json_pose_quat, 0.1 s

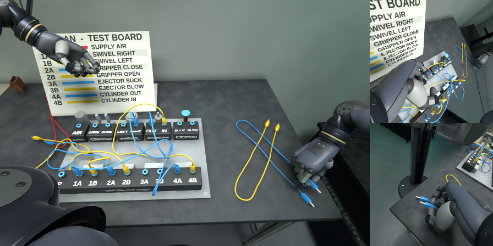R 467 -198 13, -24 -25 -94, -72 69 0, 1, tips 17 34 106, 19 56 108, 6 44 69, -10 40 61, -21 40 55. L 382 450 248, -35 -82 -44, -81 3 58, 13, tips 17 -27 107, 17 -67 107, 7 -43 74, -10 -40 66, -21 -39 60. Base. Head 26 49. Camera 121 34 525, 59 29 -75, 44 -90 0
{"right": {"position": [0.467, -0.198, 0.013], "rotation": [0.162, 0.385, -0.906, 0.071], "gripper": 0.001, "thumb": [0.017, 0.034, 0.106], "index": [0.019, 0.056, 0.108], "middle": [0.006, 0.044, 0.069], "ring": [-0.010, 0.040, 0.061], "little": [-0.021, 0.040, 0.055]}, "left": {"position": [0.382, 0.450, 0.248], "rotation": [0.513, 0.685, -0.503, 0.121], "gripper": 0.013, "thumb": [0.017, -0.027, 0.107], "index": [0.017, -0.067, 0.107], "middle": [0.007, -0.043, 0.074], "ring": [-0.010, -0.040, 0.066], "little": [-0.021, -0.039, 0.060]}, "base": [0.000, 0.000, 0.000], "head": [0.452, 0.852]}

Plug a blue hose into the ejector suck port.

{"right": {"position": [0.468, -0.188, 0.054], "rotation": [0.136, 0.387, -0.910, 0.058], "gripper": 0.000, "thumb": [0.018, 0.042, 0.102], "index": [0.020, 0.048, 0.103], "middle": [0.006, 0.044, 0.066], "ring": [-0.010, 0.040, 0.059], "little": [-0.021, 0.040, 0.053]}, "left": {"gripper": 0.014, "index": [0.018, -0.067, 0.107], "middle": [0.007, -0.044, 0.073]}}
